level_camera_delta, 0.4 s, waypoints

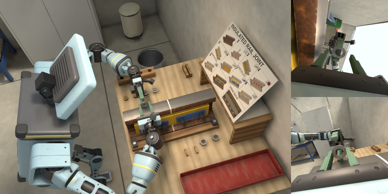R -129 1061 751, -22 0 97, 97 0 22, 40. L -138 1055 770, 24 0 -97, 1 -100 1, 66. Base. Camera 1316, -9 79 60, 99 12 0

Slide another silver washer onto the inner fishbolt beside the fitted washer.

R550560450500500500489 L510500550510504480458 B501500500
